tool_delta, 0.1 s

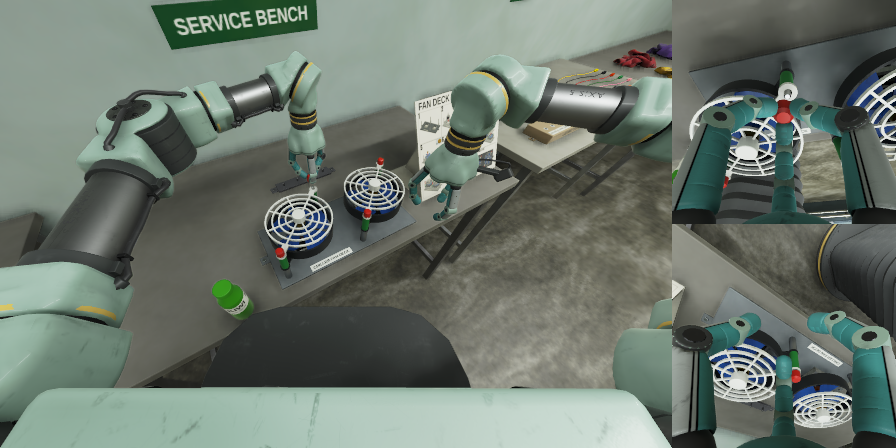R 224 381 357, 0 100 0, -81 0 -59, 50, tips 0 -33 147, 29 17 147, -29 16 147. L -74 412 497, 0 100 0, 67 0 74, 15, tips 0 15 146, 14 -8 146, -14 -8 146. Base. Head 0 52. Camera 589, 0 79 62, 100 0 0

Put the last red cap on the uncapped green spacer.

R500500500500500500499t500500500i500500500m500500500 L496506500500500500486t500492496i489506494m511506494 B500500500
